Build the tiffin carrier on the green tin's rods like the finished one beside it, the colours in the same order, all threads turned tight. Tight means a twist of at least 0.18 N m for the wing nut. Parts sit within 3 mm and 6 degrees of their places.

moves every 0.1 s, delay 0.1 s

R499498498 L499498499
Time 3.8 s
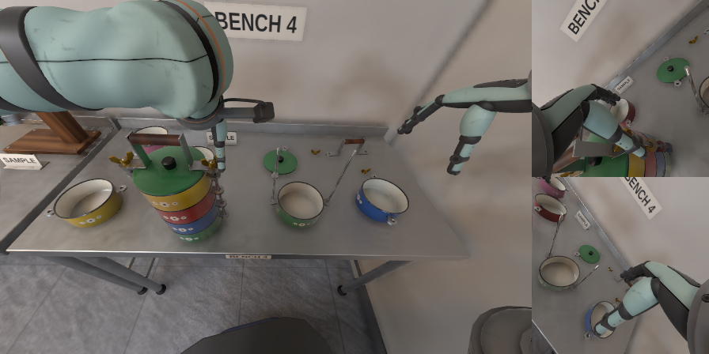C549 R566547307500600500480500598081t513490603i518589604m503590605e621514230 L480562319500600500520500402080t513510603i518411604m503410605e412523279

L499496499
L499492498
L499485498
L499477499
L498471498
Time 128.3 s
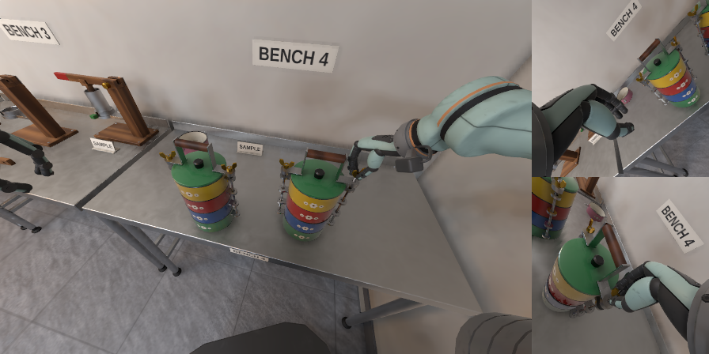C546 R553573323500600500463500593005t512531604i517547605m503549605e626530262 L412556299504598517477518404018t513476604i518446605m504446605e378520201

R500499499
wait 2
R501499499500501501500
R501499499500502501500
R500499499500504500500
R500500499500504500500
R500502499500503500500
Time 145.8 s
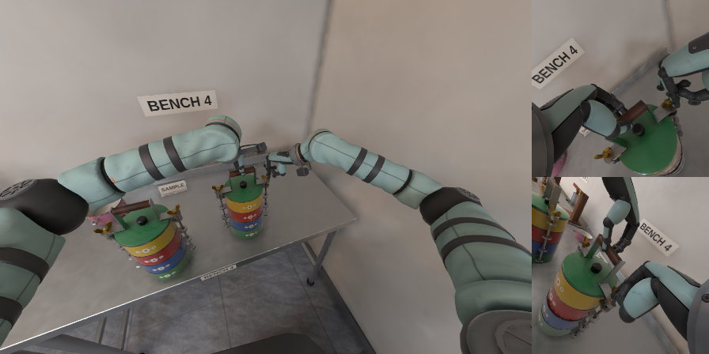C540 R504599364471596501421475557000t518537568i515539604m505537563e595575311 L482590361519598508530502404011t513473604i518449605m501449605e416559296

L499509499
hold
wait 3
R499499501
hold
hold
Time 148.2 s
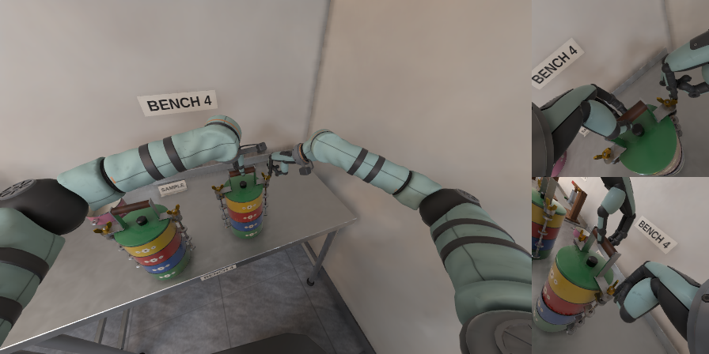C540 R506600366471596501422475557000t518537568i514544606m505537563e595576310 L482590360519598508529502404011t513473604i518449605m500449605e416559296

R480499497i500496499
R481499505
R485499511
R493499514
R502499516i499504501
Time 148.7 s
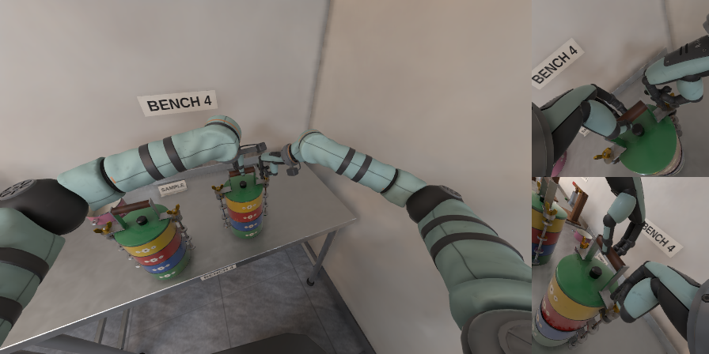C540 R498600366471596501421476557000t518537568i515536603m505537563e589576314 L482590361519598508529502404011t513473604i518449605m500449605e416559296

R510499513i499504502
R515500509i499505502
R518500502
R518499495
R512499489
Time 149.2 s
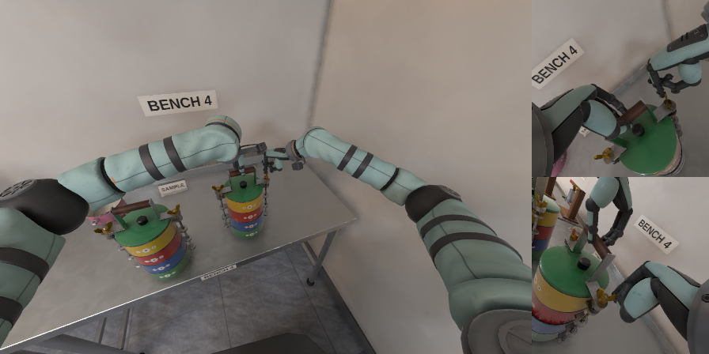C540 R503600371471596501421475557000t518537568i514543606m505537563e590576313 L482590360519598508529502404011t513473604i518449605m500449605e417559296

R505499485
R497499484
R490500486i501496499
R483500491i501495499
R479499497i501496499
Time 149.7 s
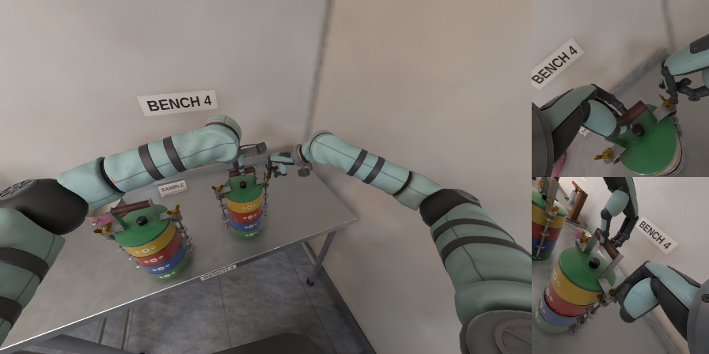C540 R505600365471596501422475557000t518537568i514542605m505537563e595576310 L482590360519598508529502404011t513473604i518449605m500449605e416559296

R481499504
R486499511
R493499514
R500499515i499502501
R509499513
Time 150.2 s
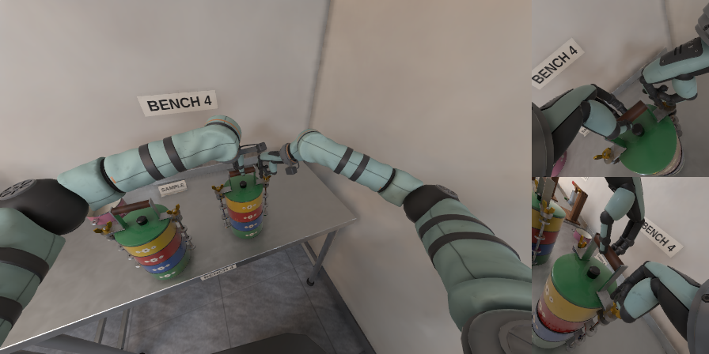C540 R498600368471596501421476557000t518537568i515537603m505537563e588577314 L482590361519598508529502404011t513473604i518449605m500449605e417559296

R515500510i499503501
R518500503i499503501
R518499496i499502501
R513499489
R507500485i500497499
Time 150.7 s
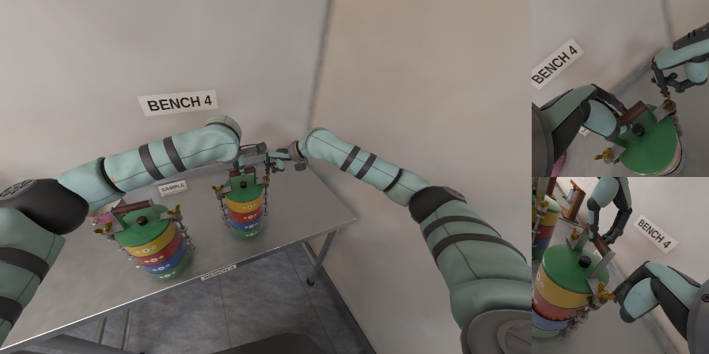C540 R505600371471596501421475557000t518537568i514543606m505537563e592576312 L482590360519598508529502404011t513473604i518449605m500449605e417559296

R498500484
R489499485i500496499
R483499491
R480499497i500499500
R481499504
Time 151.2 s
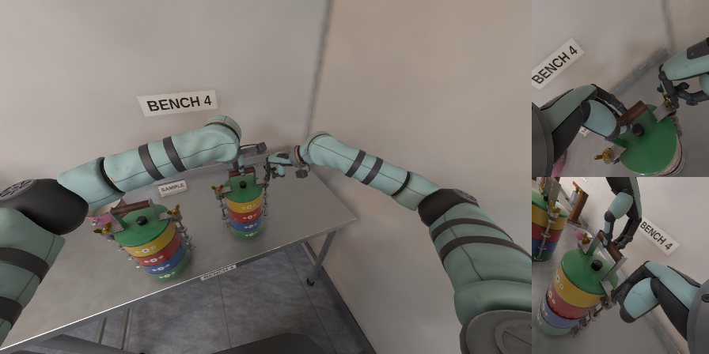C540 R503600364471596501422475557000t518537568i515539604m505537563e594576311 L482590360519598508529502404011t513473604i518449605m500449605e416559296

R486499510
R493499514
R500500516
R508500514
R515499510
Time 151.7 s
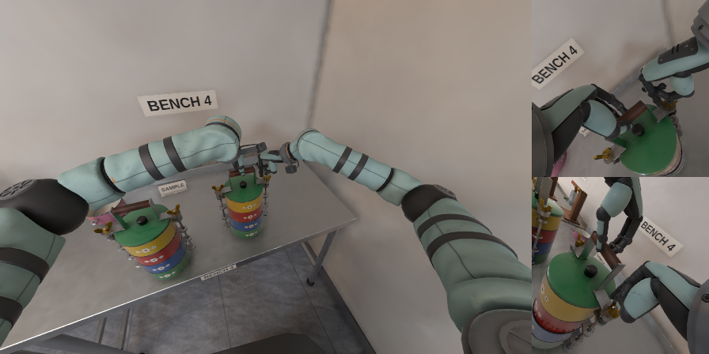C540 R498600369471596501421476557000t518537568i515537604m505537563e587577315 L482590361519598508529502404011t513473604i518449605m500449605e417559296

R518499503i499502501
R518499497i499502501
R513500490
R507500485
R499499484
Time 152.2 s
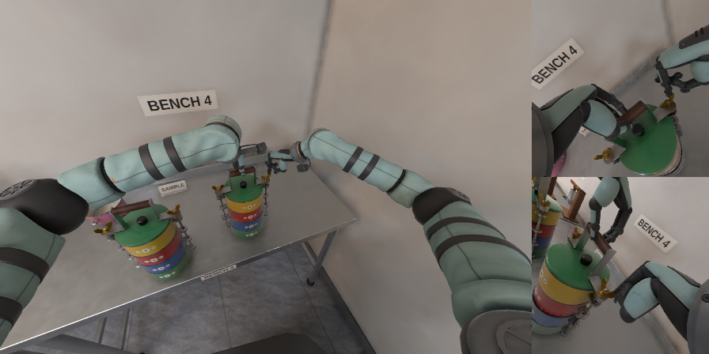C540 R506600370471596501422475557000t518537568i514543606m505537563e593576312 L482590360519598508529502404011t513473604i518449605m500449605e417559296

R491499485i500497499
R484499490i500497499
R480499496
R481499503
R485499509i500501500
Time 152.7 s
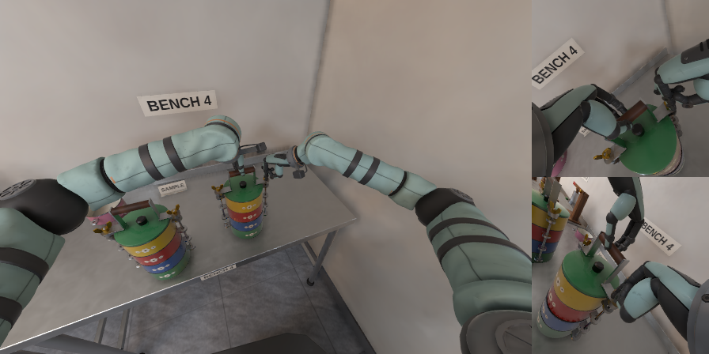C540 R501600364471596501422475557000t518537568i515538604m505537563e592576312 L482590361519598508529502404011t513473604i518449605m500449605e416559296

R490499507
hold
hold
Ri499502501
R500500501i499503501
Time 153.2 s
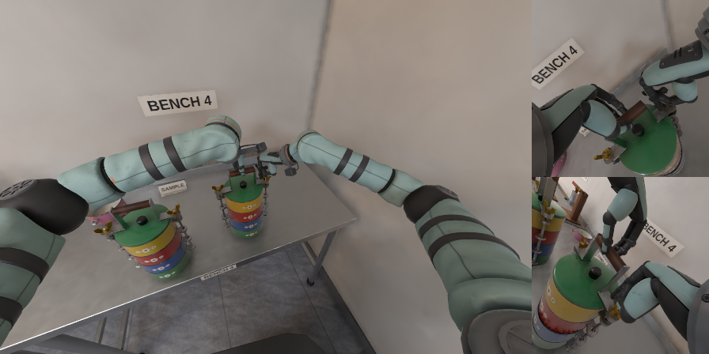C540 R497600366471596501421475557000t518537568i515537603m505537563e588577314 L482590361519598508529502404011t513473604i518449605m500449605e417559296

R502500507
R504499512i499504501
R503499509
R501499504i499504501
hold
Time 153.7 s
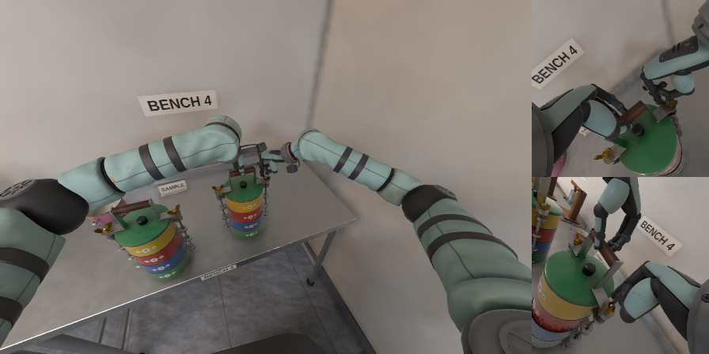C540 R498601370471596501421475557000t518537568i515539604m505537563e588577314 L482590361519598508529502404011t513473604i518449605m500449605e417559296

Ri499505501
hold
R498499499
R498498498i499505501
R499494499i499506501
R500490500i499503501 Lt504469485i499520491m504513494
